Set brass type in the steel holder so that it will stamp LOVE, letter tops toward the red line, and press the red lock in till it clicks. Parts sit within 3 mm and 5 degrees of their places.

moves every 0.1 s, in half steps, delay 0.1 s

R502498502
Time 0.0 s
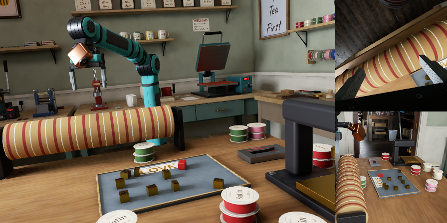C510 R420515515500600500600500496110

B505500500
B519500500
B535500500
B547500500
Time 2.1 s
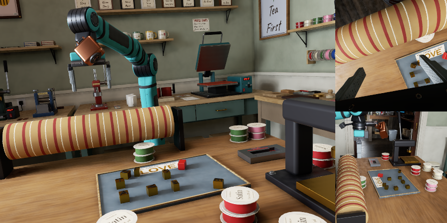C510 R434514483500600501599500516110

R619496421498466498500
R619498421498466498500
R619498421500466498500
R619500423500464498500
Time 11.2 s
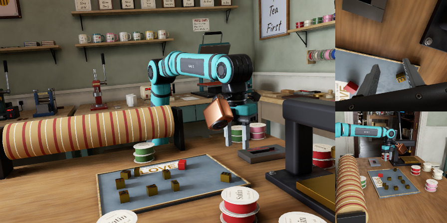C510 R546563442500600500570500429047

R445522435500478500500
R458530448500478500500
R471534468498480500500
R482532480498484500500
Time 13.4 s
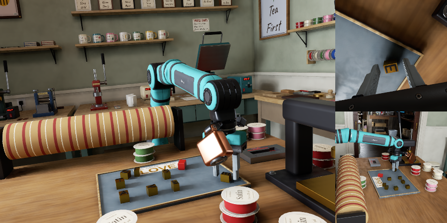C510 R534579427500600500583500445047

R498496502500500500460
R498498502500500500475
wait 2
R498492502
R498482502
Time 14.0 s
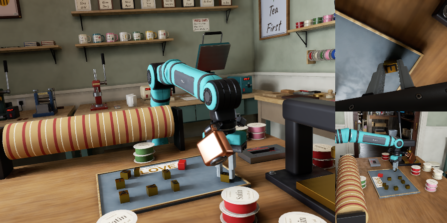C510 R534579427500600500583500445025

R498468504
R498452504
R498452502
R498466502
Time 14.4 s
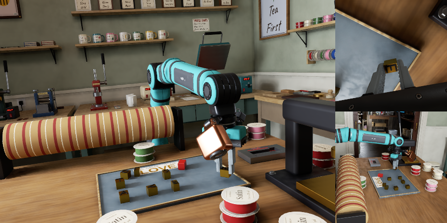C510 R534574427500600500583500445025

hold
hold
hold
R511486519500512500500
R527476538498524500500
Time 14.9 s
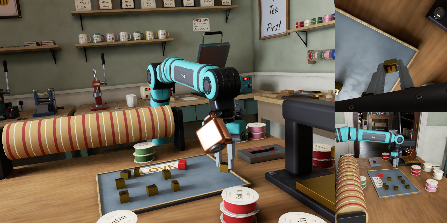C510 R534572427500600500583500445025

R549462566498534500500
R563456585498538500500
R572460598500538500500
R578468605502538498500
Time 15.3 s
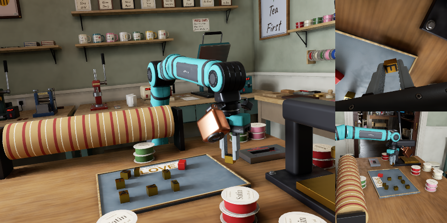C510 R541567435500600499573500432025

R580480607502538498500
R579492609502538498500
R580502607500538500500
R576512604500538500500
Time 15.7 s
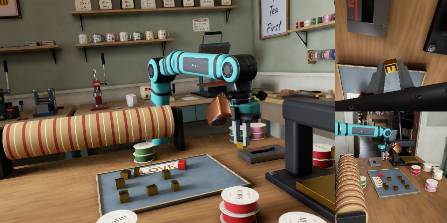C510 R554564453500600500556500417025

R567522592500538500500
R554530575502538498500
R538534551502536498500
R523534532500530498500
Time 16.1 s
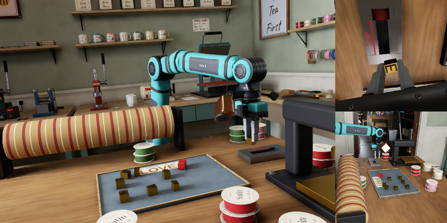C510 R566567468500600499536499407025

R511524517500520500500
hold
hold
R498498502
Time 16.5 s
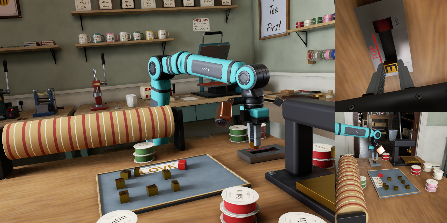C510 R569572472500600500523500403025

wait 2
R496498502
R494498500
R492502499
R494504500
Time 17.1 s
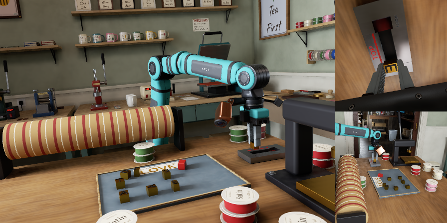C510 R569572472500600500523500403025

R496508502
R498510502
R498512502
R498512502
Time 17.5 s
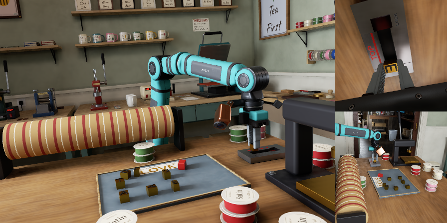C510 R569574472500600500523500403025

R498512502
R498510502
R496510502
R496510502
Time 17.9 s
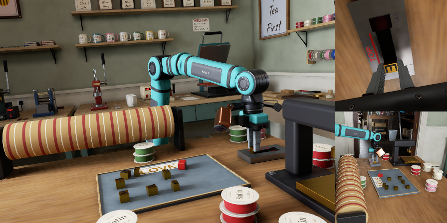C510 R568577472500600500523500403025

R496508502
R498504502
hold
hold
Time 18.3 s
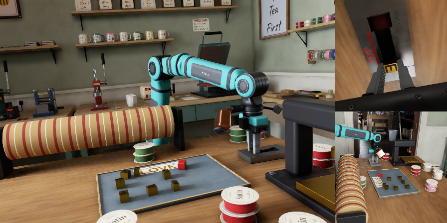C510 R568579472500600500523500403025

hold
R498498502500500500514
R498498502500500500512
hold
hold
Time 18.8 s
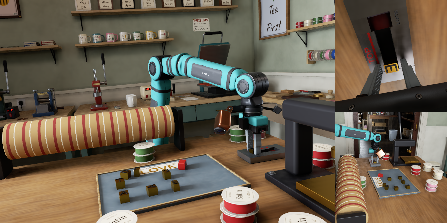C510 R568579472500600500523500403037

R498488502
R498472502
R490456497500506500510
R471450484500518500500
R446448468500532500500
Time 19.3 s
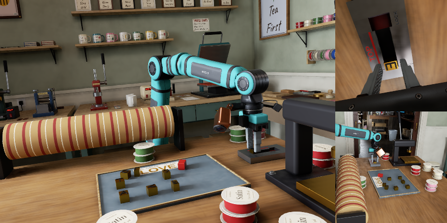C510 R568576472500600500522500402042

R422446451500540500500
R405448440500544500500
R395454433500546500500
R389466431500546500500
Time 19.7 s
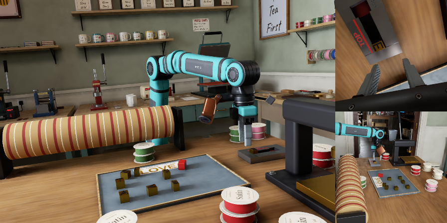C510 R557567465500600500502500400047

R387478429500546500500
R387486429500544500500
R387492429498544500500
R385494428498544502500
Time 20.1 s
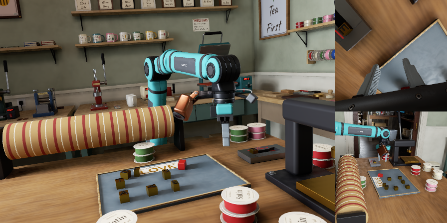C510 R539563452500600500475500403047

R385498428500544502500
R385498428500544502500
R385500428500544500500
R385498428498544500500
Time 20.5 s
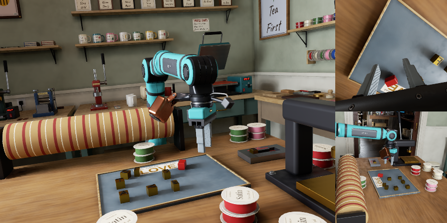C510 R520563440500600500451500413047

R385500428500546500500
R386504426500546502500
R387508429500546502500
R397516435500544502500
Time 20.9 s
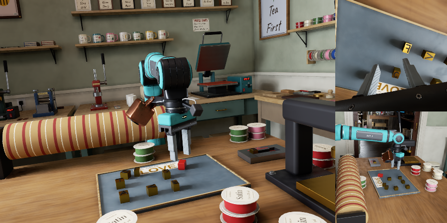C510 R501563428500600500430500428047

R412524445500544500500
R431532458500542500500
R454536472500538500500
R473532486498530502500
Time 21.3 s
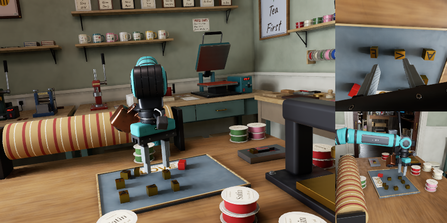C510 R486567417500600500414501449047

R488520495498518502500
hold
R500498502500502500500
hold
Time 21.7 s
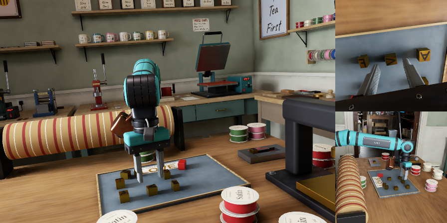C510 R482571415500600500408500461047

hold
R500498502
hold
hold
R502498502
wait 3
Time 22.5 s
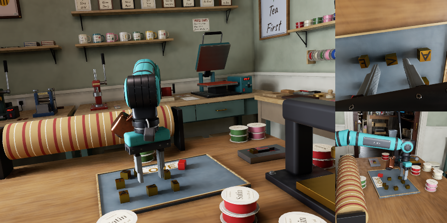C510 R483572415500600500408500461047

R498512502
R498524502500502500500
R498534502500504500500
R498534500
R500526502
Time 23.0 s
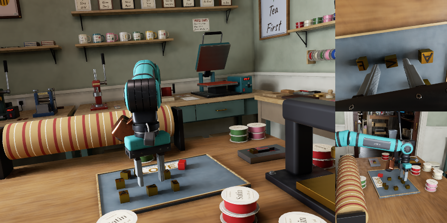C510 R482575415500600500408500462047

R500518502
hold
R500502502
hold
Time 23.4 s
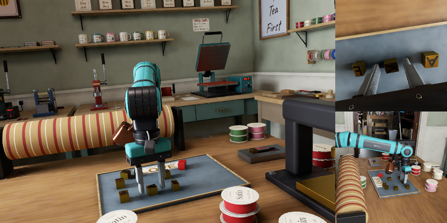C510 R482579415500600500407500463047

R500498502500500500460
R500498502500500500460
R500498502500500500460
R498498502500500500475
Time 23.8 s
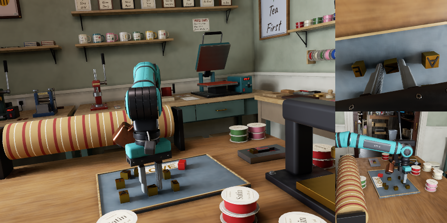C510 R482579415500600500407500463025

R498496502
R498488502
R500476502
R500460502
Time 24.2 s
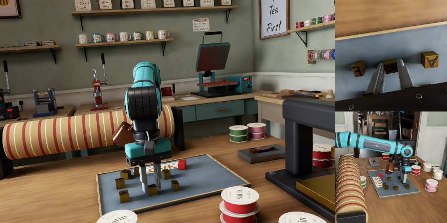C510 R482579415500600500407500463025

R500450502
R500458502
hold
hold
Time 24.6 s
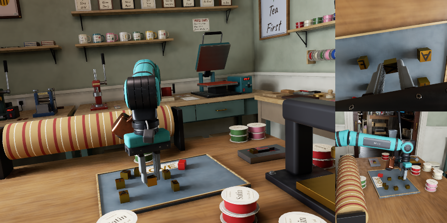C510 R482572415500600500407500463025

hold
R517486513500486500500
R540476527500472500500
R570462548500460500500
R593458562498456500500
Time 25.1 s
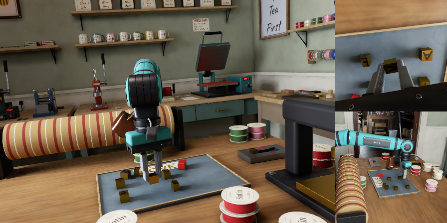C510 R485571417500600500410500457025

R609460571500456500500
R616468576500454500500
R618478576500454500500
R618488578500454498500
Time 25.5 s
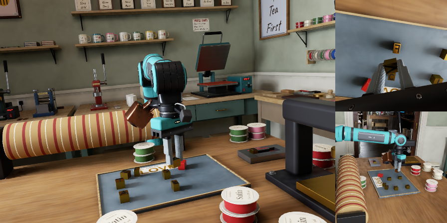C510 R501564427499600500424499435025

R618492578500456498500
R618496578500456498500
R618496578500454498500
R618496578500454498500
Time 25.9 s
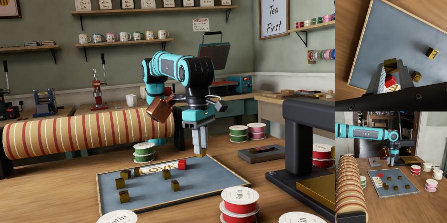C510 R521563440499600500443499418025

R618496578500454498500
R618496578500454500500
R618498578500454500500
R618500578500456500500
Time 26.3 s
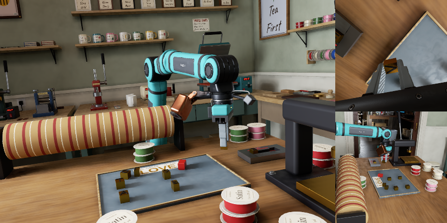C510 R542563453500600499467499405025

R616504578500456498500
R610510573500456498500
R597520566500454498500
R580528555500456498500
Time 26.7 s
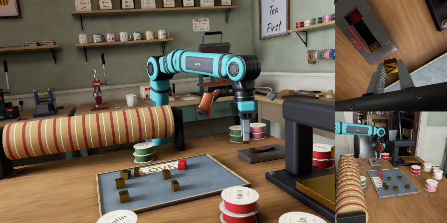C510 R561564465499600499493499400025

R555536539502458498500
R534536523500464498500
R515526511
R505512506500488500500
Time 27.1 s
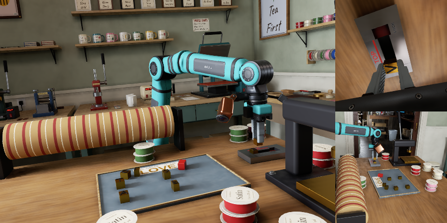C510 R573570472500600500518500402025

hold
hold
hold
hold
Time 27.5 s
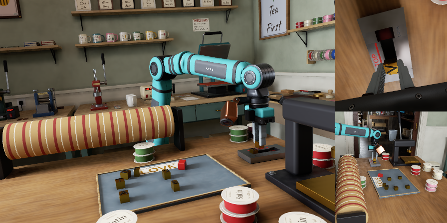C510 R574572473500600500523500403025

hold
R496494502
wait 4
R498500502
R498504502
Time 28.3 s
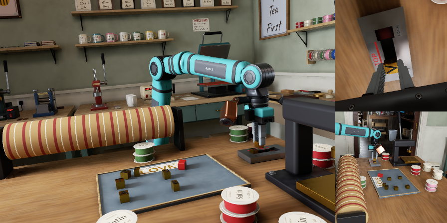C510 R573572473500600500523500403025

R498508502
R498510502
R498510502
R498512502
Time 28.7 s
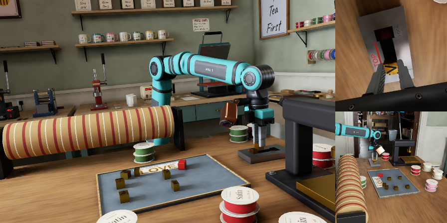C510 R573573473500600500523500403025

R498512502
R498512502
R498510502
R496510502
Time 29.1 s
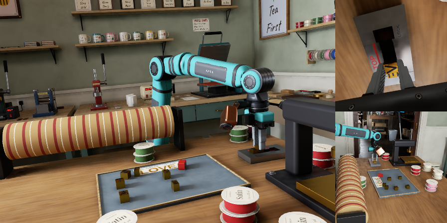C510 R573576473500600500523500403025

R496508502
R496508502
hold
hold
